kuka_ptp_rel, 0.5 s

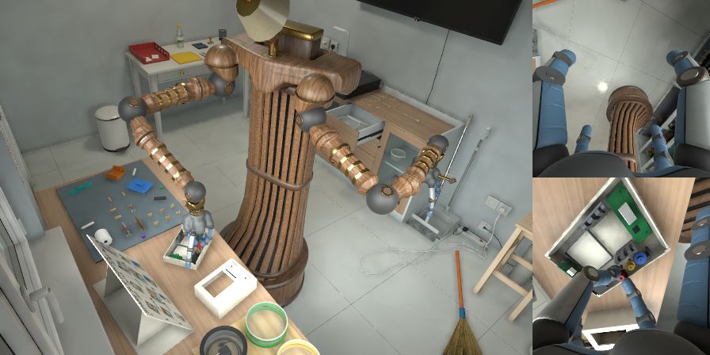R joints 15 94 -120 105 86 -60 -25, 565 41 65, 0 1 -100, -43 90 1, 9, tips 0 -14 179, 143 0 161, 0 14 180, -140 0 162. L joints 62 76 87 116 -79 -99 53, -153 714 211, 0 -1 -100, 66 75 0, 195, tips 0 110 179, 110 0 179, 0 -110 179, -110 0 179. Torso joints 346. Base. Camera 1322 837 1279, -66 -42 -62, -58 82 6

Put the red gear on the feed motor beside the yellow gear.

R: PTP_REL {A1 -0.09, A2 -0.77, A3 -0.45, A4 -0.42, A5 -0.75, A6 0.26, A7 0.07}
R: GRIP(0.0)
R: SET_thumb({thumb_x 0.0, thumb_y -0.9, thumb_z 0.2})
